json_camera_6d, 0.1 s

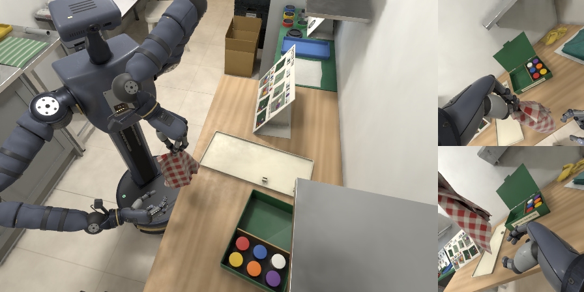R -221 185 917, 54 -55 64, 84 44 -33, 36, tips 15 22 124, 24 72 125, 6 72 125, -10 41 66, -21 39 60. L -127 12 746, 3 60 80, -94 -25 23, 0, tips 15 -37 125, 26 -46 124, 6 -47 125, -10 -43 56, -22 -41 51. Base. Camera 1002, 0 -59 -81
{"right": {"position": [-0.221, 0.185, 0.917], "rotation": [0.099, -0.712, -0.695, 0.836, 0.438, -0.330], "gripper": 0.036, "thumb": [0.015, 0.022, 0.124], "index": [0.024, 0.072, 0.125], "middle": [0.006, 0.072, 0.125], "ring": [-0.010, 0.041, 0.066], "little": [-0.021, 0.039, 0.060]}, "left": {"position": [-0.127, 0.012, 0.746], "rotation": [-0.340, 0.758, -0.557, -0.940, -0.252, 0.231], "gripper": 0.000, "thumb": [0.015, -0.037, 0.125], "index": [0.026, -0.046, 0.124], "middle": [0.006, -0.047, 0.125], "ring": [-0.010, -0.043, 0.056], "little": [-0.022, -0.041, 0.051]}, "base": [0.000, 0.000, 0.000]}

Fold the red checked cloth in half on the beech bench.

{"right": {"position": [-0.220, 0.182, 0.921], "rotation": [0.101, -0.725, -0.682, 0.865, 0.403, -0.300], "gripper": 0.036, "thumb": [0.015, 0.022, 0.124], "index": [0.023, 0.073, 0.125], "middle": [0.006, 0.072, 0.125], "ring": [-0.010, 0.041, 0.066], "little": [-0.021, 0.039, 0.060]}, "left": {"position": [-0.127, 0.012, 0.746], "rotation": [-0.340, 0.758, -0.557, -0.940, -0.253, 0.230], "gripper": 0.000, "thumb": [0.019, -0.068, 0.110], "index": [0.020, -0.036, 0.120], "middle": [0.005, -0.034, 0.117], "ring": [-0.010, -0.044, 0.056], "little": [-0.021, -0.041, 0.052]}, "base": [0.000, 0.000, 0.001]}
